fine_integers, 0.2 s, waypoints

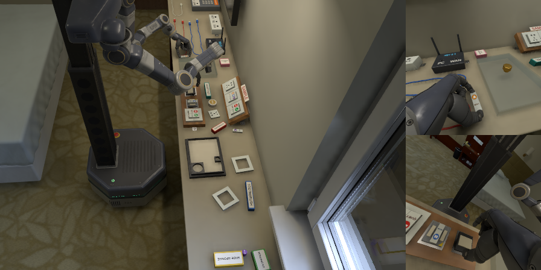R 397 5 98, -1 -2 -100, -99 14 1, 39, tips 15 10 125, 15 84 126, 6 43 73, -10 40 64, -21 39 58. L 392 357 14, 7 -52 -85, -99 -14 0, 29, tips 16 -17 124, 15 -77 125, 6 -45 62, -10 -42 56, -22 -42 51. Base. Camera 255 -1356 1327, 11 63 -77, 99 -10 6
39728,527,9752,20392,-23587,178,3872,1497,980,12462,1526,8361,12554,629,4342,7285,-997,4043,6386,-2144,3944,5776,39227,35665,1436,20561,-17895,5792,2871,1587,-1733,12420,1502,-7674,12539,613,-4533,6241,-1000,-4212,5605,-2190,-4200,5077,0,0,0

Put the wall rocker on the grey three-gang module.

39363,-783,12000,18468,-25099,146,4125,1503,803,12456,1521,8573,12548,630,4351,7332,-999,4051,6528,-2140,3976,5919,39210,35683,1564,20564,-17864,5755,1357,1608,-3504,12110,1652,-5942,12246,616,-4535,6232,-1049,-4164,5665,-2153,-4201,5063,-5,-19,2
